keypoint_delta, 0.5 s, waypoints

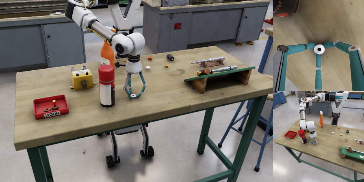R 2 716 1083, 0 100 0, 63 0 78, 26, tips 0 -17 200, 18 10 199, -18 10 200. Base. Camera 1714, 1 54 84, 100 -3 0

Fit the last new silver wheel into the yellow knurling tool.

R471458548509499512489499487t500511496i485492494m514493495
